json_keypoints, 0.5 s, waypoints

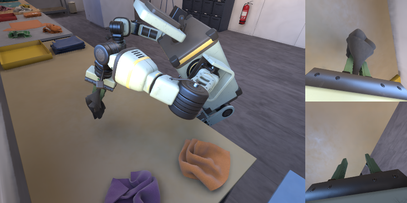R 469 -200 134, 1 0 -100, -45 -89 -1, 54. L 573 290 200, 35 -13 -93, 87 -32 37, 16. Base. Camera 456 902 626, -14 -78 -61, -98 18 0
{"right": {"points": [468.0, -199.7, 254.1, 486.3, -166.5, 134.3, 452.5, -232.7, 133.9]}, "left": {"points": [531.2, 305.1, 311.2, 588.9, 284.0, 206.5, 557.2, 295.4, 193.0]}, "base": [0.0, 0.0, 0.000]}

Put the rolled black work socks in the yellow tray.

{"right": {"points": [468.3, -199.8, 254.0, 486.2, -166.8, 134.1, 452.5, -232.9, 133.8]}, "left": {"points": [531.3, 306.4, 310.6, 586.7, 285.1, 205.1, 559.3, 295.1, 193.4]}, "base": [13.9, -34.8, 0.010]}
